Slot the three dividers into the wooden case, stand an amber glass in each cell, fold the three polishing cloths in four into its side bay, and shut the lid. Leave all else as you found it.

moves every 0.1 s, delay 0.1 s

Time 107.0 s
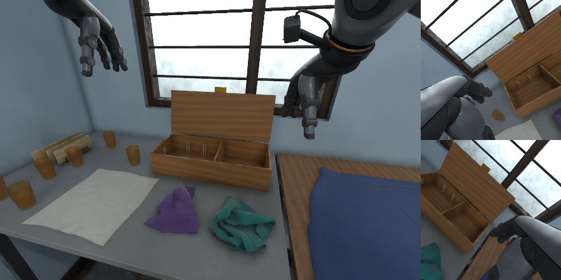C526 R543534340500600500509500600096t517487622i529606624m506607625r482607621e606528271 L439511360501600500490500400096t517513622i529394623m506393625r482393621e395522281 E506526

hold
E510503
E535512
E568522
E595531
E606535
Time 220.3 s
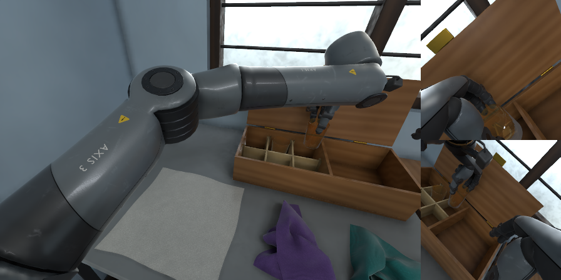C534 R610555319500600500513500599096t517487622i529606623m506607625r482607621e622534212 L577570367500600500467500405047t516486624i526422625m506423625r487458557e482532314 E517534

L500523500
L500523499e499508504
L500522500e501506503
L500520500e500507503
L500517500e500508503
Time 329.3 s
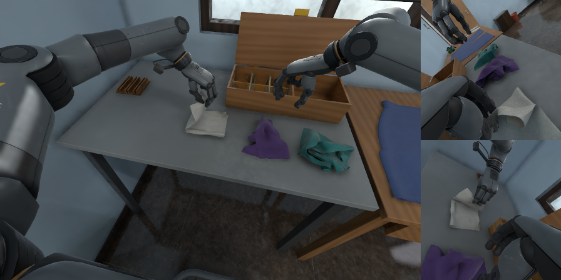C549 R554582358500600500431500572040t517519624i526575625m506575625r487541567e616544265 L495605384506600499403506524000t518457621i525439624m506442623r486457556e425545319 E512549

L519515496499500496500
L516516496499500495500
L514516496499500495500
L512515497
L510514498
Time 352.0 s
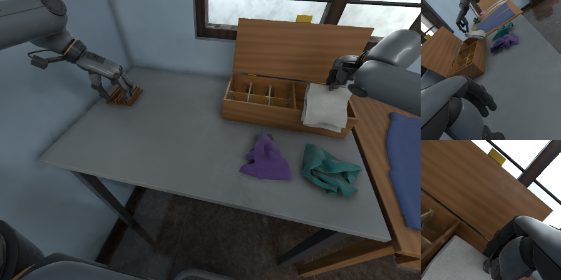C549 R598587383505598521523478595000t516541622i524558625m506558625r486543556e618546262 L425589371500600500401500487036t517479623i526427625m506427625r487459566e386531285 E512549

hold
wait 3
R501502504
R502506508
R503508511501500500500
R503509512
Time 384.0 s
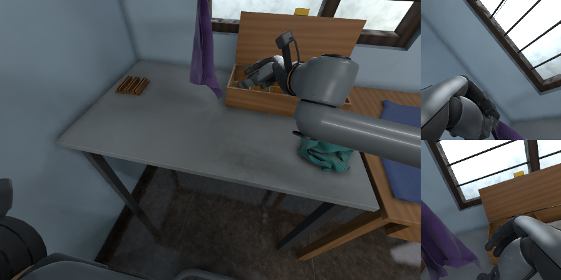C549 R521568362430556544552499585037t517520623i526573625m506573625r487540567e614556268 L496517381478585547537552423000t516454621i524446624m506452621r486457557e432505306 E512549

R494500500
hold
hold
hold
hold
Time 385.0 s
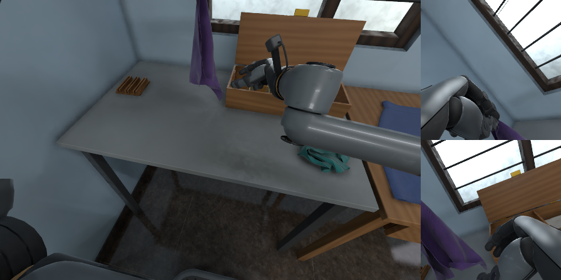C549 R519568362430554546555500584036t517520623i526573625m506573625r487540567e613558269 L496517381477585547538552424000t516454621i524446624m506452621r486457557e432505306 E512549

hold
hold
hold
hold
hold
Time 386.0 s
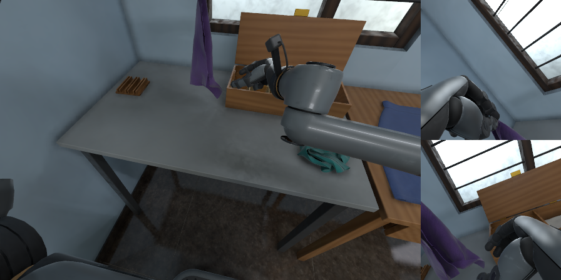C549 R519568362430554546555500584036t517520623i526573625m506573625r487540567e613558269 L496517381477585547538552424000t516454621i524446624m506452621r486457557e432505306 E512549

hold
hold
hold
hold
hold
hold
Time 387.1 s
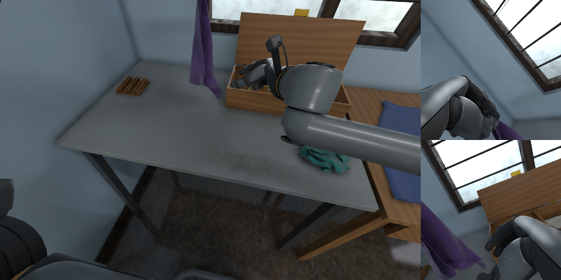C549 R519568362430554546555500584036t517520623i526573625m506573625r487540567e613558269 L496517381477585547538552424000t516454621i524446624m506452621r486457557e432505306 E512549

hold
R494501505501498501500t500502500i500499500m500499500
R489503511501495502500t500504500i500497500m500498500r500500499
R487506515501491502500t500501500
R486506516501489502500t500504500i499495500m500495500
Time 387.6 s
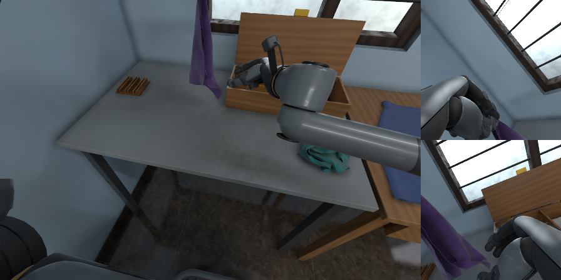C549 R515570366425552541548500588032t517523623i526571625m506571624r487540566e611560272 L496517381477585547538552424000t516454621i524446624m506452621r486457557e432505306 E512549

R485505515501490502500i500495500m500495500
R484505514501491502500t500504500i500495500m500495500
R485505512501493501500t500503500m500497500r500500501
R486504509501495501500t500503500i500498500m500497500
R488504507500497501500t500501500i500498500m500499500
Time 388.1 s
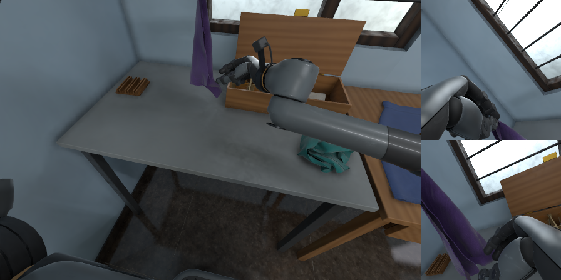C549 R506572373418550529534500594022t517527623i525565625m506565625r487540567e606562278 L496517381477585547538552424000t516454621i524446624m506452621r486457557e432505306 E512549

R490504505500498500500t500507499i500495499m500496499r500500498
R492503504500498500500t499500500i500499500m500499500r500500499
R494502503t500504499i500498499m500497499e496498504
R497501501t500499500i500502500m500501500r500500501
hold
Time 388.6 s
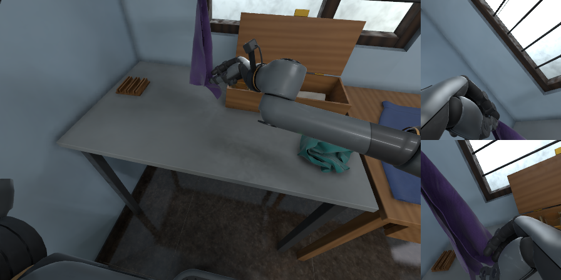C549 R502574375417550527531500595015t517531623i525562624m506562624r487540566e603563280 L496517381477585547538552424000t516454621i524446624m506452621r486457557e432505306 E512549

Rt500499501
R500499500
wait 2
R498500501
R496501502
R493503503
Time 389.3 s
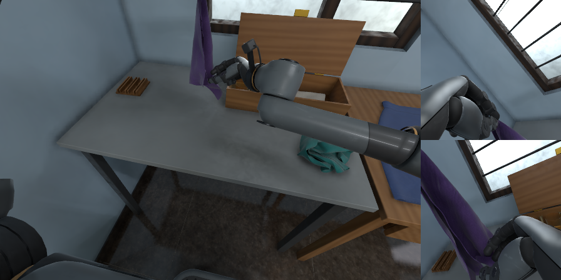C549 R501574375417550527531500595018t517530624i525564624m506564624r487540567e602563281 L496517381477585547538552424000t516454621i524446624m506452621r486457557e432505306 E512549

R492504504
R492503504
R492503503
R492503502
R493503501
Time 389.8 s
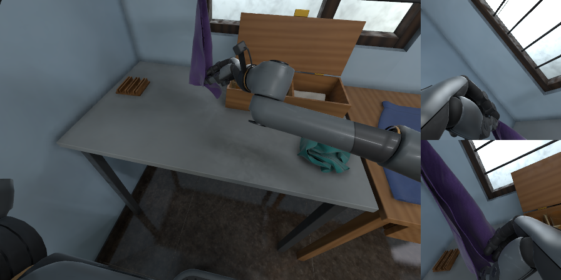C549 R497576377417550527531500595018t517530624i525564624m506564624r487540567e598565284 L496517381477585547538552424000t516454621i524446624m506452621r486457557e432505306 E512549

R493502501
R494502501
R495502501
hold
R499500500
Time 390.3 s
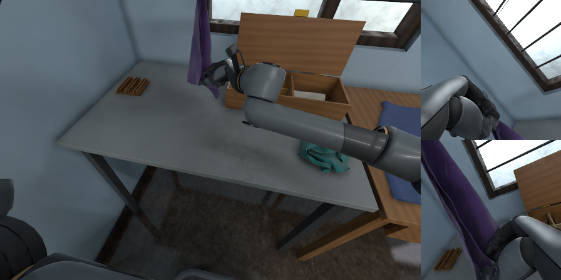C549 R494578378417550527531500595018t517530624i525564624m506564624r487540567e596567285 L496517381477585547538552424000t516454621i524446624m506452621r486457557e432505306 E512549

hold
hold
hold
hold
hold
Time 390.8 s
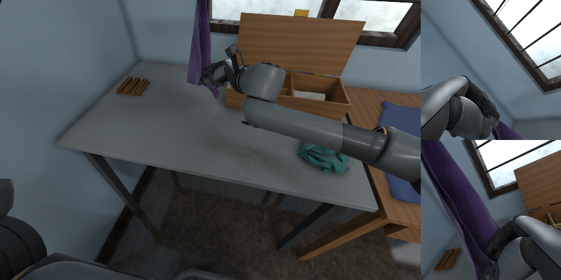C549 R494577378417550527531500595018t517530624i525564624m506564624r487540567e596567285 L496517381477585547538552424000t516454621i524446624m506452621r486457557e432505306 E512549

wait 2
R499500500t500501499i500501500
R498500501t501508498i500498499m500498499r500500499
R497499501t502517495i499493498m500493498r500500497
R497499500t503524492i499489497m500489496
R498499500t502520492i499490497r500500497
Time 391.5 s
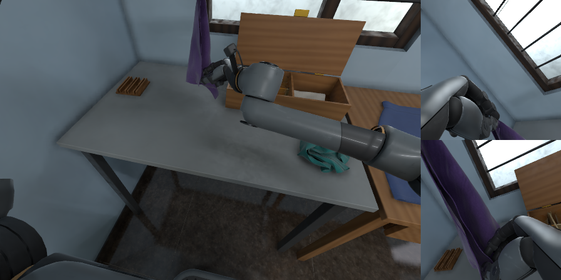C549 R493577378417550527531500595000t518544620i525558623m506558622r487540564e595567286 L496517381477585547538552424000t516454621i524446624m506452621r486457557e432505306 E512549

R498500500t501514494i499492497m500493497r500500497
R499500500i499491497r500500497
Rm500494498r500500497
Rt502513494i499490497r500500497
Rm500494498
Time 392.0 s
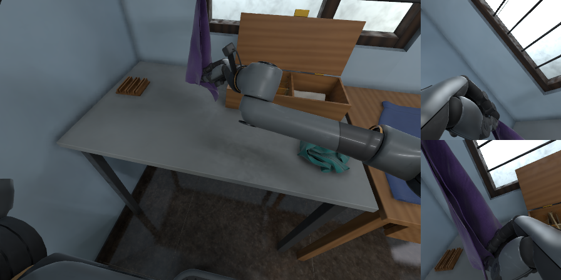C549 R492577378417550527531500595000t518546619i525558623m506554622r487540560e595567286 L496517381477585547538552424000t516454621i524446624m506452621r486457557e432505306 E512549

Rt502514494i499489497r500501498
Rm500494497r500501498
Rt502515493i499489496m500493497
Rt502516493i499488496r500501499
Rm500493497
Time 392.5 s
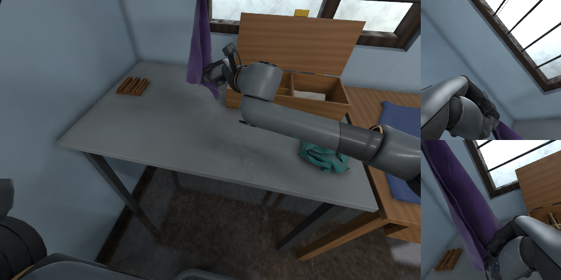C549 R492577378417550527531500595000t518546620i524557624m506553622r487541557e595567286 L496517381477585547538552424000t516454621i524446624m506452621r486457557e432505306 E512549

Rm500493497r500501499
Rt502517492r500501499
Ri499487495m500492496
hold
hold
R508498499500499497500e507488498 L499501501499501500500
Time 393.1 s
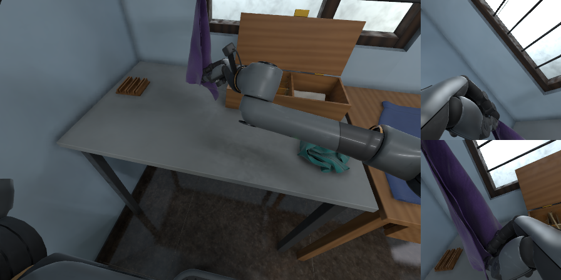C549 R492577378417550527531500595000t518546620i524557624m506553622r486543556e595567286 L496517381477585547538552424000t516454621i524446624m506452621r486457557e432505306 E512549

R516497498499499494500 L498503503498502500500
R521496498498499492500 L497504503497503499500
R524495498498498490500 L496504504497504498500
R526494498498498489500 L495505504497505498500
R527494499498498488500 L495506504497505498500
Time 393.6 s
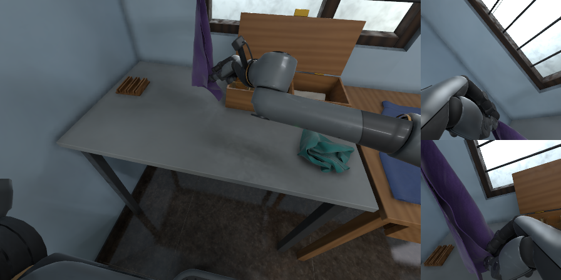C549 R503575377424561524529498596000t518546620i524557624m506552622r486543556e601554283 L494519383481588544535548420000t516454621i524446624m506452621r486457557e428506306 E512549

R527494499498498488500e509469491 L496506505496505499500
R526492498498498488500e509472490 L497507505496505499500
R527491498498498488500e506476491 L497508505496505498500
R526491499498499488500 L497508504497505498500
R525492499498499488500 L497509504497505499500
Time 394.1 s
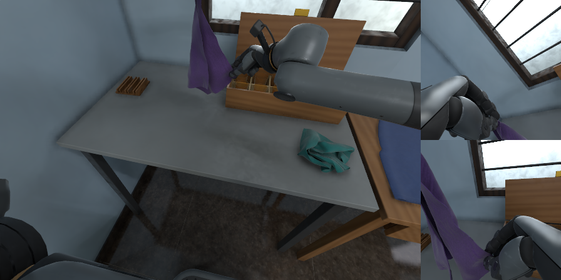C549 R518572376439577519525496597000t518546620i524557624m506552622r486543556e606540278 L493523385488591540528541413000t516454621i524446624m506452621r486457557e423509306 E512549

R524490499498498488500 L498510504496505499500
R524489499498498488500 L500512504496505499500
R524488500498499488500 L500512504496505499500
R523487500498499488500t502517492 L500513503496505499500
R522487500499499488500 L501514503496505499500
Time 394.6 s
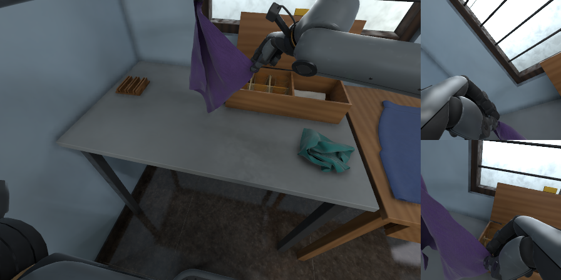C549 R532566376458589514521494598000t518546620i524557624m506552621r486543556e607532274 L492529388493594534520535408000t516454621i524446624m506452621r486457557e420512306 E512549

R521486500499499488500 L502515503496505499500e497502501
R521485501499499488500 L503515503496505499500
R520485501499499488500t502517492 L504515502497505500500
R519485501499499488500 L504517502496505500500
R518484501499499488500 L505517502496505499500
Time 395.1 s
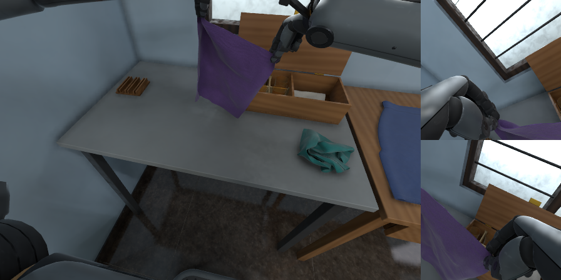C549 R545559376479597512517492598000t518547621i524557624m506551621r486543556e606526273 L494538389496596528511528405000t516454621i524446624m506452621r486457557e419515308 E512549

R516485501499499488500e495487499 L506516502496505499500
R514486501500499489500 L505514502497505500500
R512487501500499491500 L504512501497504500500
R510490501499499493500 L504511501498503500500
R508492500500500495500 L504509501498502500500
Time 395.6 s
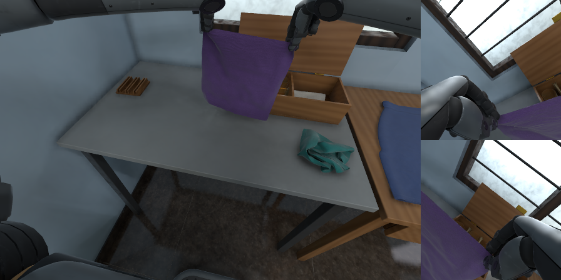C549 R553551376498599510513490599000t518547621i524558625m506551621r486543556e603521273 L497546390499598521503521402000t516454621i524446624m506452621r486457557e419518309 E512549

R505496500500500497500 L502505500499501500500
hold
hold
hold
hold
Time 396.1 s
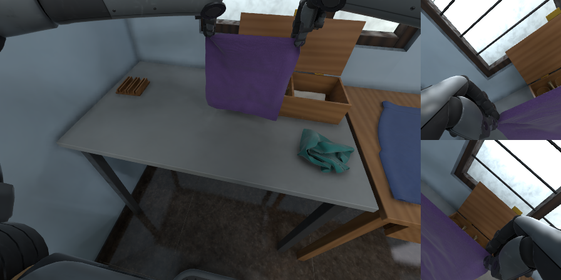C549 R555550376501599510513490599000t518547621i524558625m506551621r486543556e603521273 L498548390500598520501520402000t516454621i524446624m506452621r486457557e419518310 E512549

hold
hold
hold
hold
hold
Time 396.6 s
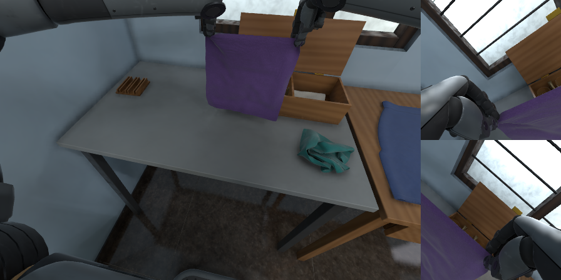C549 R555550376501599510513490599000t518547621i524558625m506551621r486543556e603521273 L498548390500598520501520402000t516454621i524446624m506452621r486457557e419518309 E512549

hold
hold
hold
hold
hold
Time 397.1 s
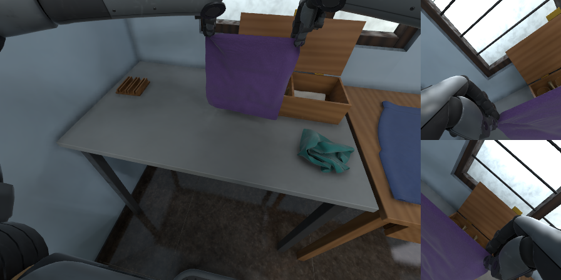C549 R555550376501599510513490599000t518547621i524558625m506551621r486543556e603521273 L498548390500598520501520402000t516454621i524446624m506452621r486457557e419518309 E512549

hold
hold
hold
hold
hold
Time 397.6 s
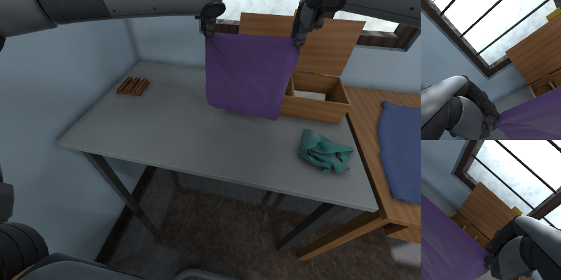C549 R555550376501599510513490599000t518547621i524558625m506551621r486543556e603521273 L498548390500598520501520402000t516454621i524446624m506452621r486457557e419518309 E512549

hold
hold
hold
hold
hold
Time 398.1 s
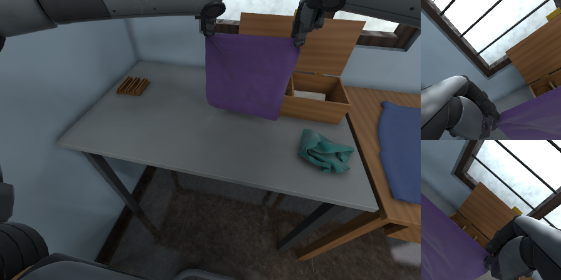C549 R555550376501599510513490599000t518547621i524558625m506551621r486543556e603521273 L498548390500598520501520402000t516454621i524446624m506452621r486457557e419518309 E512549

hold
R501502503 L500502503
R502505507 L501505507
R502508509 L502508509
R503509510 L502508510
R503509509 L502508510
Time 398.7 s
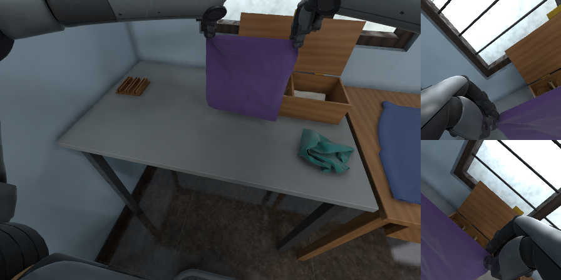C549 R556553380501600510513490599000t518547621i524558625m506551621r486543556e602523275 L499551393500598520501520402000t516454621i524446624m506452621r486457557e421520311 E512549

R502509509 L502509509
R502509508 L501509508499501500500
R502509506499500500500 L501509507498501500500e504502502
R502509504 L501509504498501500500e503500501
R501508502499500500500 L500508502498501500500
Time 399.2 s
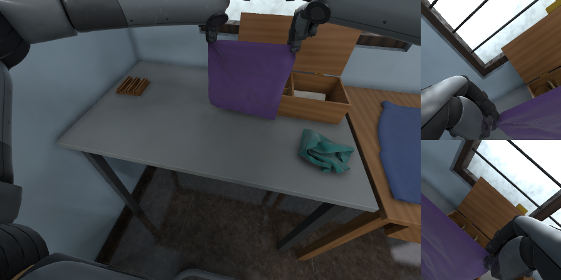C549 R557558384501600509513491599000t518547621i524558625m506551621r486543556e601525278 L500556397500598518500518402000t516454621i524446624m506452621r486457557e424521313 E512549

R500507499 L499507499498501500500
R499506496499500500500 L499507496498501500500
R499506493 L498506493498501500500
R498506490499500501500 L497506490498501500500
R497507487 L497507487498501500500
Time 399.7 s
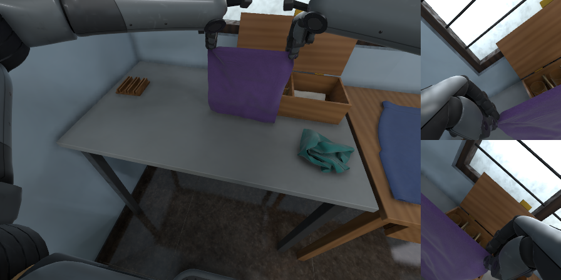C549 R556562381501600507513493599000t518547621i524558625m506551621r486543556e602526277 L499560395500599514498514401000t516454621i524446624m506452621r486457557e422522312 E512549

R497508484499500500500e506497492 L496507486498501500500
R496509483 L495508484498501500500
R495509483499500500500 L496510482498501500500
R496510482498500500500 L496510482498501500500
R497511481 L495512482498501500500
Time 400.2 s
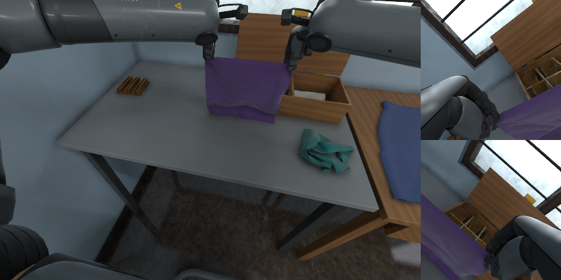C549 R554567372501600505513495599000t518547621i524558625m506551621r486543556e606526272 L497565386501599510496510401000t516454621i524446624m506452621r486457557e416523310 E512549

R496513481 L495513482498500500500e490499494
R496513481499500500500 L495513481498500500500
R496513481 L496513481498501500500
R496514481499500501500 L495514482
R495515482 L495514482498501501500
